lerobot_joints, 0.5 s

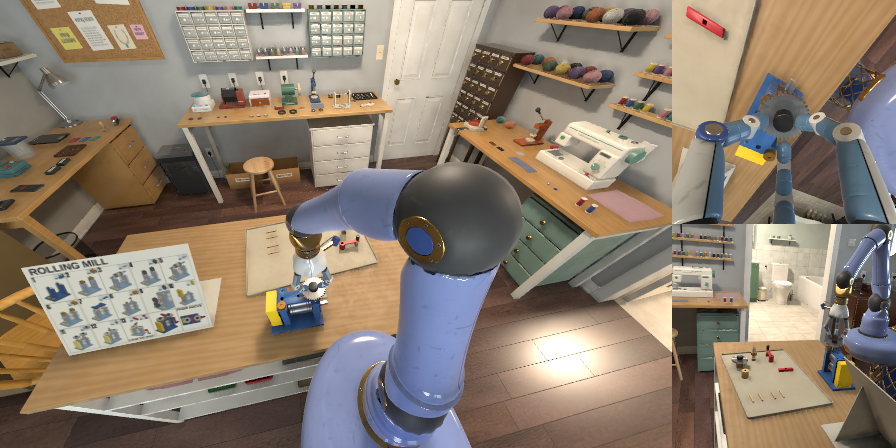R joints 4 8 31 127 -6 47 -150, 361 146 199, -1 0 -100, -100 -2 1, 35, tips 0 -28 146, 20 12 146, -21 12 146. Torso joints 578. Base. Camera 20 137 784, 69 -12 -72, -17 -98 0
{"j1.pos": 3.6, "j2.pos": 8.1, "j3.pos": 31.4, "j4.pos": 126.8, "j5.pos": -5.6, "j6.pos": 46.9, "j7.pos": -149.7, "grip.pos": 25, "thumb_x.pos": 0.0, "thumb_y.pos": -28.5, "thumb_z.pos": 146.4, "index_x.pos": 20.4, "index_y.pos": 11.9, "index_z.pos": 146.0, "middle_x.pos": -21.4, "middle_y.pos": 12.4, "middle_z.pos": 146.1, "t1.pos": 578.3, "forward.pos": 0.0, "left.pos": 0.0, "turn_left.pos": 0.0}

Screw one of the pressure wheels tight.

{"j1.pos": 2.9, "j2.pos": 9.7, "j3.pos": 31.1, "j4.pos": 128.1, "j5.pos": -7.5, "j6.pos": 43.9, "j7.pos": -148.3, "grip.pos": 28, "thumb_x.pos": 0.0, "thumb_y.pos": -28.3, "thumb_z.pos": 146.3, "index_x.pos": 24.7, "index_y.pos": 14.5, "index_z.pos": 146.2, "middle_x.pos": -24.8, "middle_y.pos": 14.5, "middle_z.pos": 146.7, "t1.pos": 578.3, "forward.pos": 0.0, "left.pos": 0.0, "turn_left.pos": 0.0}
